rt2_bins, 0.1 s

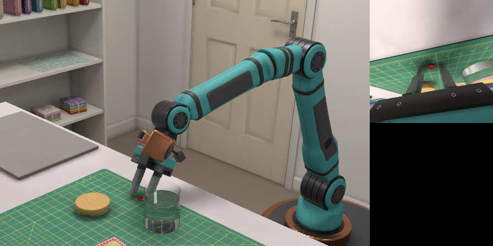R 769 526 18, 37 38 -85, -72 69 0, 40. Camera 782 1844 783, -9 -92 -39, -100 8 4

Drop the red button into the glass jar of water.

0 128 128 128 128 128 128 216
